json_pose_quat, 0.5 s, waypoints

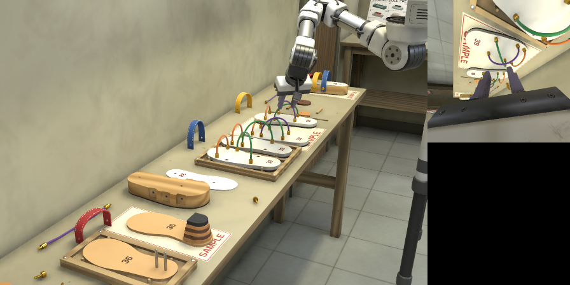R 578 115 151, 32 -42 -85, 78 62 -1, 36. Base. Camera 74 1677 659, 42 -83 -37, -89 -45 0
{"arm": {"position": [0.578, 0.115, 0.151], "rotation": [0.242, 0.415, 0.868, -0.124], "gripper": 0.036}, "base": [0.000, 0.000, 0.000]}

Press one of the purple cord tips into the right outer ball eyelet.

{"arm": {"position": [0.618, 0.022, 0.151], "rotation": [0.112, 0.667, 0.728, -0.116]}}
